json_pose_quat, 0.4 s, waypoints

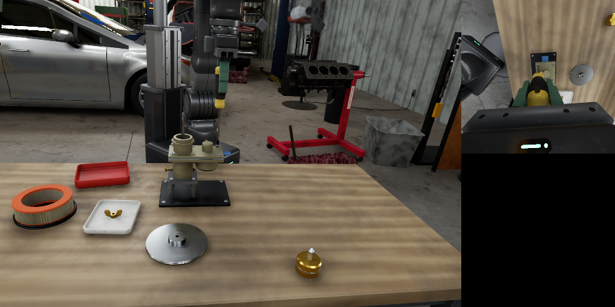R 360 -247 290, 0 0 -100, 75 -66 0, 31. Base. Camera 863 -846 439, -56 73 -39, 77 63 7
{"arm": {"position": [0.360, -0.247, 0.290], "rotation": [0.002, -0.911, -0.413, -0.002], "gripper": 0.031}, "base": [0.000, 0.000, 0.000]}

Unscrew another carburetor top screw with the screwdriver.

{"arm": {"position": [0.358, -0.247, 0.287], "rotation": [-0.001, -0.623, -0.782, -0.001], "gripper": 0.022}}
